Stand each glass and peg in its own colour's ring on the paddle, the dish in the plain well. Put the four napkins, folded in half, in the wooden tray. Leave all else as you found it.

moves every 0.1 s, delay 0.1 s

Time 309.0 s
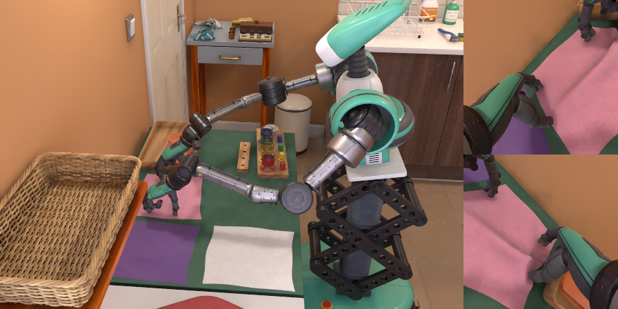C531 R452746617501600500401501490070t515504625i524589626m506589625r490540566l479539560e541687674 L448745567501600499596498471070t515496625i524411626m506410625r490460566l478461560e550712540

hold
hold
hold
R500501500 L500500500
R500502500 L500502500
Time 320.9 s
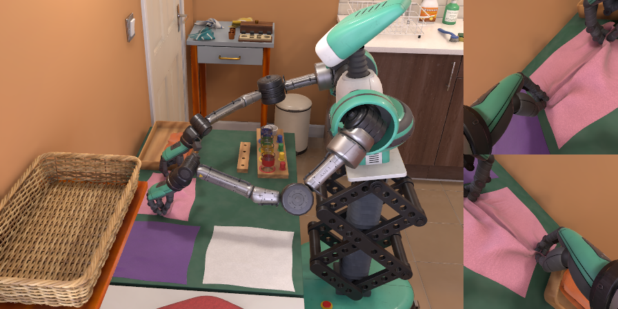C531 R452746616500600500401500490000t516545622i524556625m506560624r490543556l478542551e540685675 L448745567500600500596500471000t514459624i525452625m506448623r490457556l478459551e551713540

R501489500 L500489501
R500489499500500499500i498492497m500495498 L499489501
R500489499 L500489501
R501489499 L500490501
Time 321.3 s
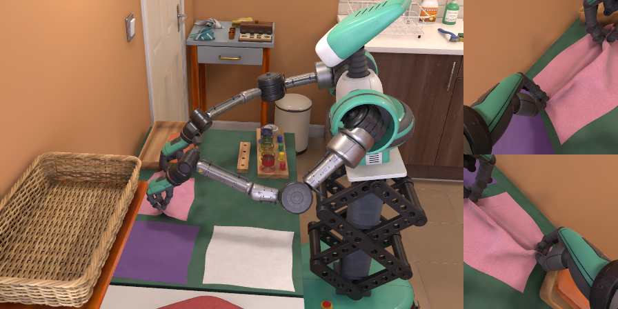C531 R452741616501600500401501490000t516545622i524556625m506560624r490543556l478542551e540683676 L447741567500600500596500471000t514459624i525452625m506448623r490457556l478459551e550712539

R501489500 L500490501
R500492500t501509496 L500492501
R500494501 L500494500500501500500
L500497500
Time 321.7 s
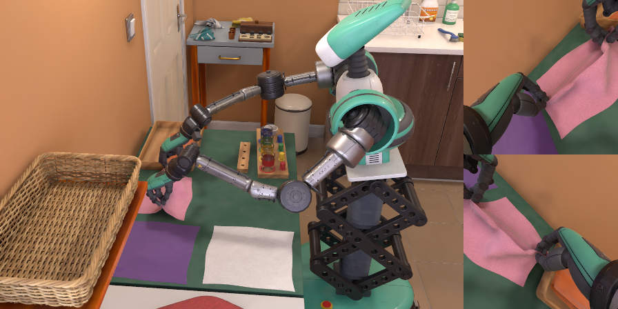C531 R452737616501600500401501490000t516545622i523556625m506559624r490543556l478542551e539682676 L447737568500600500596500471000t514459624i525452625m506448623r490457556l478459551e549710539

hold
hold
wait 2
R500497500 L500497500
R500494500 L500495500
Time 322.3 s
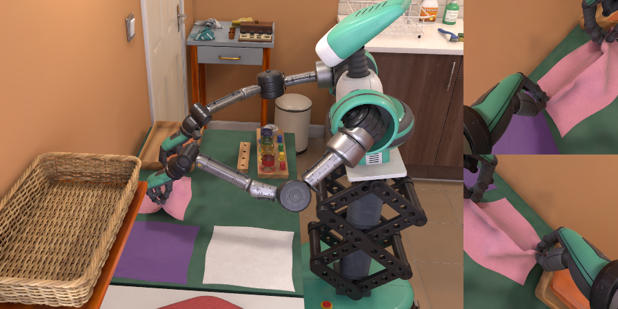C531 R452736616501600500401501490000t516545622i523556625m506559624r490543556l478542551e539681676 L447736568500600500596500470000t514459624i525452625m506448623r490457556l478459551e548710539

R500491500 L501491500
R501489500 L501489500
R501485500 L500485500
R500483500 L500483501
